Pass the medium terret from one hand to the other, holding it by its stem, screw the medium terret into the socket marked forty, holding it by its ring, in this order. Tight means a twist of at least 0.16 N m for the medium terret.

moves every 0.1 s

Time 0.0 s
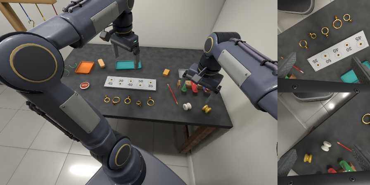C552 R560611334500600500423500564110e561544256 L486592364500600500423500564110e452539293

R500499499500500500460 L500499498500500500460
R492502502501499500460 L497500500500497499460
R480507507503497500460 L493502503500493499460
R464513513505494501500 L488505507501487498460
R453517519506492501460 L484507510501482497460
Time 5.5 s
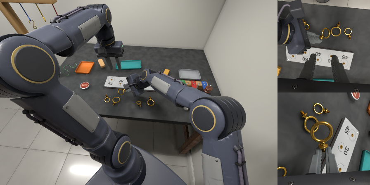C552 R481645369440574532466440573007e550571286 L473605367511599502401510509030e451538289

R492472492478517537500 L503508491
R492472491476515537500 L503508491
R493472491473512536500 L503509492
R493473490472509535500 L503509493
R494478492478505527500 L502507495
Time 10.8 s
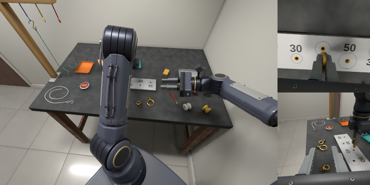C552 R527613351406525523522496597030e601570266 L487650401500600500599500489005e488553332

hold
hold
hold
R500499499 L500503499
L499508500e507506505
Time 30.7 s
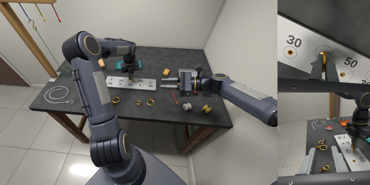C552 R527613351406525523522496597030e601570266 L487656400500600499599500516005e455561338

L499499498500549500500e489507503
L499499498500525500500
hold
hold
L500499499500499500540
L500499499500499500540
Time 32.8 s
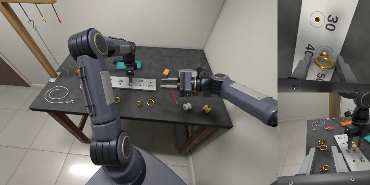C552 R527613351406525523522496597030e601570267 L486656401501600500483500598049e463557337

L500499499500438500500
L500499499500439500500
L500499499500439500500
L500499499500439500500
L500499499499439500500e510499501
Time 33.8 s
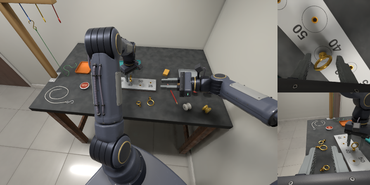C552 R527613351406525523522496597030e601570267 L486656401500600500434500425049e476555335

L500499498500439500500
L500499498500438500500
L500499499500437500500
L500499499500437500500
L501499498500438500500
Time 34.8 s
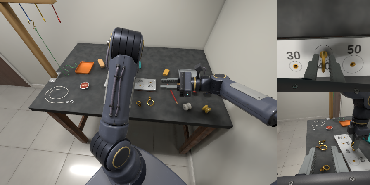C552 R527613351406525523522496597030e601570267 L486656400500600499598500481013e491555334

L500499499
hold
hold
L500499499500505500500
L500499499500526500500
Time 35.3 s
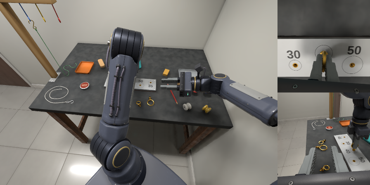C552 R527613351406525523522496597030e601570267 L486656401500600499597500477005e492555334

L500500499500548500500
L500500499500559500500
L500500498500561500500
L501500498500562499500
L501500498500562499500
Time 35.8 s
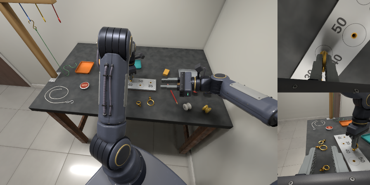C552 R527613351406525523522496597030e601570267 L486656401499600500526500404005e483554335

L501500498500562500500
L501500498500561500500
L501500497500562499500
L501500497500562500500
L501500497500561500500
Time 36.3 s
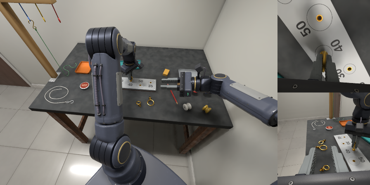C552 R527613350406525523522496597030e601570266 L486656401499600501425500434005e476554335

L501500497499562500500
L501500496499562500500
L501500496499561500500
L500500496499562500500
L500500496499563500500
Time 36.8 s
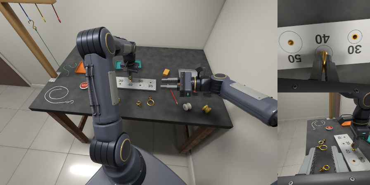C552 R527613350406525523522496597030e601570266 L487656401500600501408500538005e469556336

L500500496499563500500
L500500496499563500500
L499500496500562500500
L499500496500562500500
L499500497500561500500
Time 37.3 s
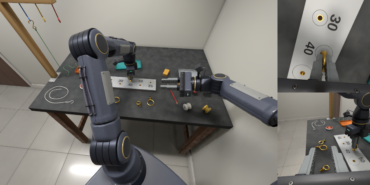C552 R527613350406525523522496597030e601570266 L487656401501600501496499600005e462557337

L499500497500561500500
L499500497500560500500
L499500497500561501500
L499500498500562500500e487508504
L499500498500563500500
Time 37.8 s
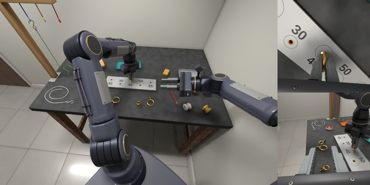C552 R527613351406525523522496597030e601570266 L487656401501600500582500557005e457560338

L499500498500562500500
L499500498500558500500
L499500498500536500500
hold
L500500498500502500500
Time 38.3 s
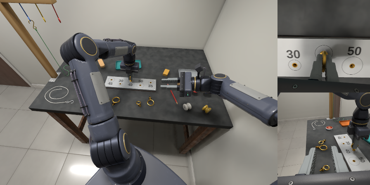C552 R527613351406525523522496597030e601570267 L486656401500600500599500483005e453563339

hold
L500500498500500500540
L500500498500500500540
L500500498500500500540
L500500498500499500540
L500499499500499500540
L500498499500500500528
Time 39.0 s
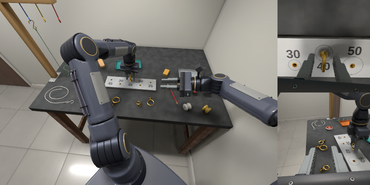C552 R527613351406525523522496597030e601570267 L486656400500600499599500483036e453563339

hold
hold
L500499499501495500500
L500499499501475500500
L501499499500452500500
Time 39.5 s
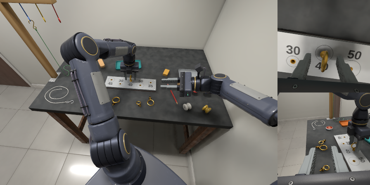C552 R527613351406525523522496597030e601570267 L486656400500600500600500507050e453562338

L501498499500441500500
L500499499500439500500
L500499499500439500500
L500499499500437500500
L500498499500438500500
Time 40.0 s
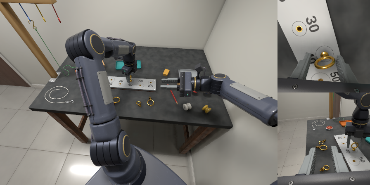C552 R527613351406525523522496597030e601570267 L486656401501600500547500588050e459559337

L500499499500439500500
L501499499500438500500
L501499499500438500500e509498500
L500498499500437500500
L499499499500439500500
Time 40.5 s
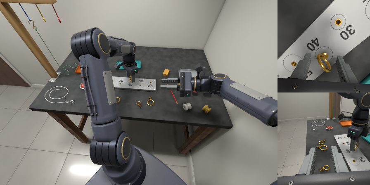C552 R527613351406525523522496597030e601570267 L486656401501600501442500581050e464557336

L500499499500438500500
L500499499499439500500
L500499499499437500500
L500499499500439500500
L500499498500439500500
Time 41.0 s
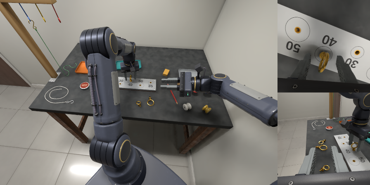C552 R527613351406525523522496597030e601570267 L486656401500600500404500471050e471555336

L500499498500440500500
L500499499500438501500
L500499499500438501500
L500499498500438500500
L500499498501438500500
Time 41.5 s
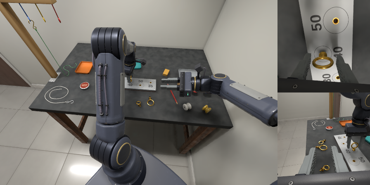C552 R527613351406525523522496597030e601570267 L486656401500600500484500401050e479554335

L500498499501438500500
L501498499500439500500
L500499499500439500500e514502500
L500499498500439500475
L500499498500439500500
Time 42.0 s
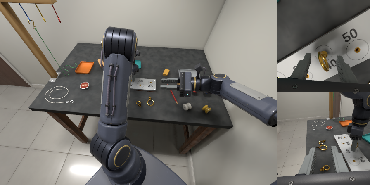C552 R527613351406525523522496597030e601570267 L486656401500600500575500434050e487555335

L501499499500442500460
L501499499500463500460
L500499499500487500464
hold
hold
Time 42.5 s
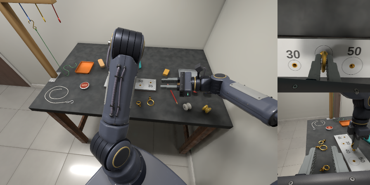C552 R527613351406525523522496597030e601570267 L486656401500600499599500483010e492556334

hold
hold
hold
L500499498500504500500
L500499498500525500500
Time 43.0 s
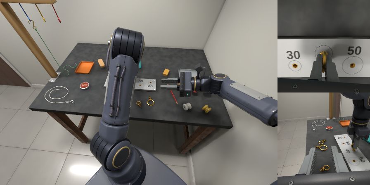C552 R527613351406525523522496597030e601570267 L486656401500600499597500478005e492556334

L500499498500548500500
L500499498500560500500
L500499498500561500500
L500499498500561500500
L501499498500561500500
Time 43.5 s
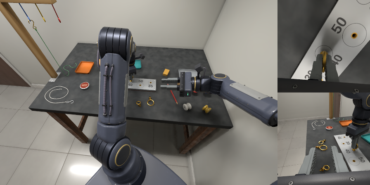C552 R527613351406525523522496597030e601570266 L486656401499600500526500404005e484554335

L501499498500561500500
L501499498500562499500
L501499497500561500500
L501499497500561500500
L501499497499561500500
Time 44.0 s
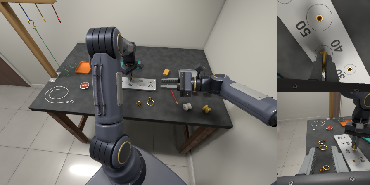C552 R527613350406525523522496597030e601570266 L486656401500600501425500433005e476554335

L501499497499562500500
L501499497499562500500
L500499496499562500500
L500499496499562500500
L500499496499561500500
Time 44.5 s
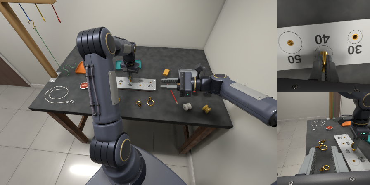C552 R527613350406525523522496597030e601570266 L486656401500600501404500528005e469556336

L500499496499562500500
L500499496499563500500
L499499496499562500500
L499499496500561500500e485506504
L499499497500561500500
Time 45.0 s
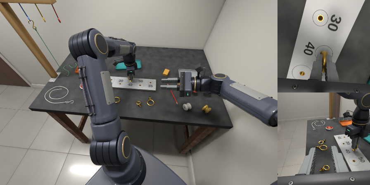C552 R527613350406525523522496597030e601570266 L487656401501600500495500600005e462558337

L499499497500562500500
L499499497500561500500
L499499497500561500500
L499499497500562500500
L499499498500563500500
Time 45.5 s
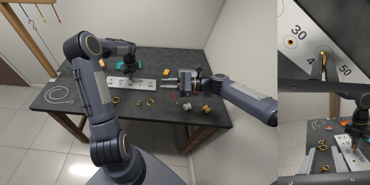C552 R527613350406525523522496597030e601570266 L487657401500600500588500547005e456561338

L499499498500563500500
L499499498500557500500
L499499498500537500500
L500499498500514500500
hold
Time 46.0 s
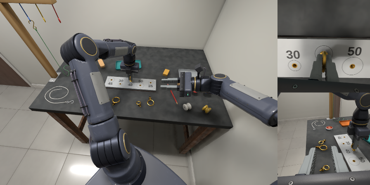C552 R527613350406525523522496597030e601570266 L486657401500600500598500483005e453563339

hold
L500499498500499500540
L500499498500499500540
L500499498500500500540
L500499498500500500540
L500499499500499500529
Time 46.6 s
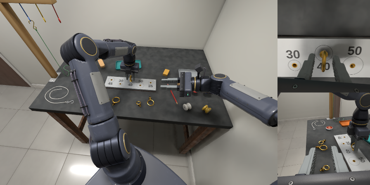C552 R527613351406525523522496597030e601570267 L486657400500600499598500483042e453563339

hold
hold
hold
L500499499501496500500
L500499499500475500500
L500499499500453500500
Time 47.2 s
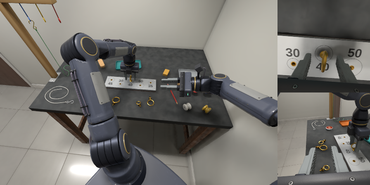C552 R527613351406525523522496597030e601570267 L486657400500600499600500498050e453562339

L501498499500442500500
L501498498500439500500
L500499499500439500500
L500499499500438501500
L500499499500438501500
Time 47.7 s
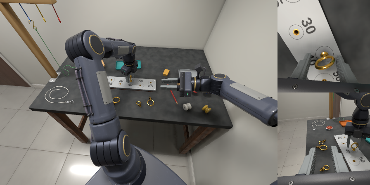C552 R527613351406525523522496597030e601570267 L486657401500600499548500588050e459559338

L500498499500438500500e508497499
L500499499500439500500
L500499499500439500500
L501499499500438500500
L500498499500438500500
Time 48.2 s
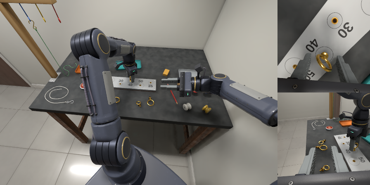C552 R527613351406525523522496597030e601570267 L487657401501600500441500581050e464557337

L500499499500439501500
L500499499500438501500
L500499499500438500500
L499499499500438500500
L500499498500439500500
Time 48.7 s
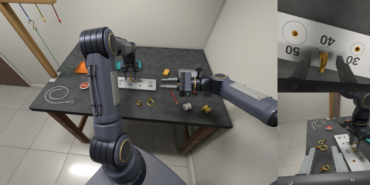C552 R527613351406525523522496597030e601570267 L486657401500600500402500482050e471555336

L500499498500439500500
L500499499500439500500
L500499499500438500500
L500499499500439500500
L500499498500438500500
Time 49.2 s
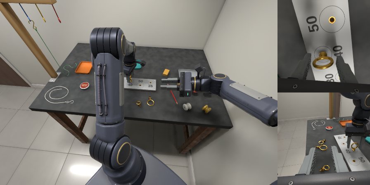C552 R527613351406525523522496597030e601570267 L486657401500600500473500404050e479555335

L500498498500439501500e513501499
L500499498500439501500
L500499499500439500500
L501499499501437500475
L501498499500437500500
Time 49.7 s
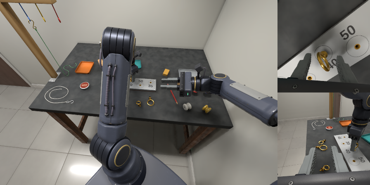C552 R527613351406525523522496597030e601570267 L486656401500600500575500433050e487555335

L501499498500442500460
L500499499500463500460
L500499499500486501460
hold
hold
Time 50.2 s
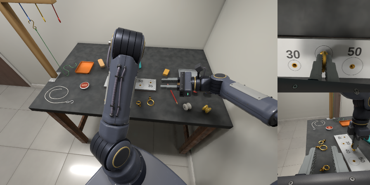C552 R527613351406525523522496597030e601570267 L486656401500600499599500484006e492556335

L500499498
L500499498500505500500
L500499498500525500500
L500499498500548500500
L500499498500559500500
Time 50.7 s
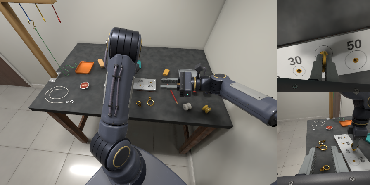C552 R527613351406525523522496597030e601570266 L486656401499600499592500461005e489555335

L500499498500562499500
L500499498500562499500
L501499498500562500500
L501499498500563500500
L501499498500563500500
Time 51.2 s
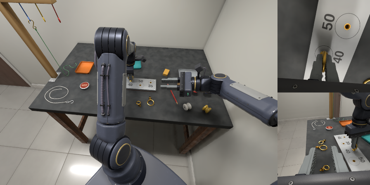C552 R527613350406525523522496597030e601570266 L486656401499600500494500400005e480554335

L501499497500562500500
L501499497499563500500
L501499497499562500500
L501499497500562500500
L501499497499561500500
